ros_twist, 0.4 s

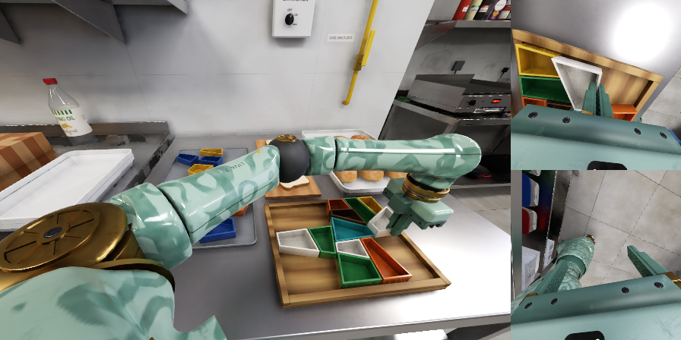R 348 -329 1087, 0 0 -100, -1 -100 0, 110. L 613 70 931, 1 1 -100, -51 -86 -1, 3. Base. Head 50 34. Camera 160 68 1305, 53 64 -56, 77 -64 0

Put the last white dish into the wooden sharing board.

right_twist: {linear: {x: 0.000, y: 0.000, z: 0.000}, angular: {x: 0.00, y: 0.00, z: 0.00}}
right_gripper: {position: 0.110}
left_twist: {linear: {x: 0.000, y: 0.003, z: -0.024}, angular: {x: 0.00, y: 0.00, z: 0.00}}
left_gripper: {position: 0.000}
cmd_vel: {linear: {x: 0.000, y: 0.000}, angular: {z: 0.000}}
head: {pan: 0.00, tilt: 0.00}
